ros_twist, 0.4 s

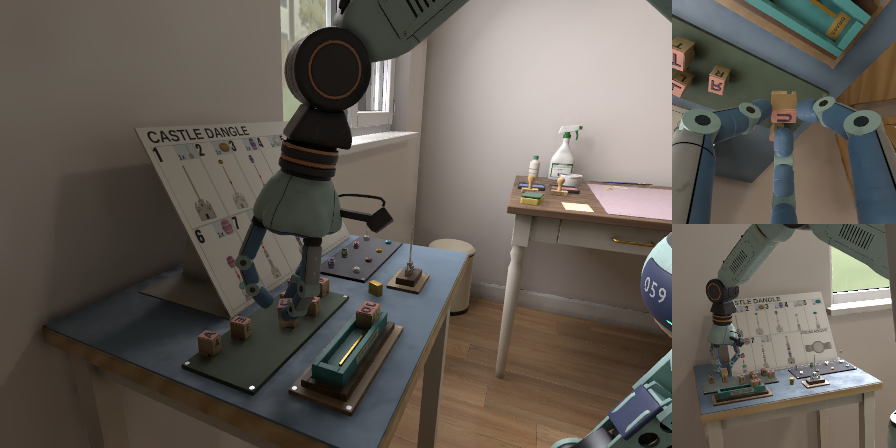R 614 181 83, 20 2 -98, 36 93 9, 22, tips 0 -20 146, 17 10 146, -15 8 145. Camera 512 582 296, 10 -95 -28, -99 -10 1

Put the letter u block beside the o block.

twist: {linear: {x: -0.140, y: -0.039, z: 0.000}, angular: {x: 0.10, y: -0.05, z: 1.74}}
gripper: {position: 0.007}
thumb: {thumb_x: 0.000, thumb_y: 0.000, thumb_z: 0.000}
index: {index_x: 0.000, index_y: 0.000, index_z: 0.000}
middle: {middle_x: 0.000, middle_y: 0.000, middle_z: 0.000}
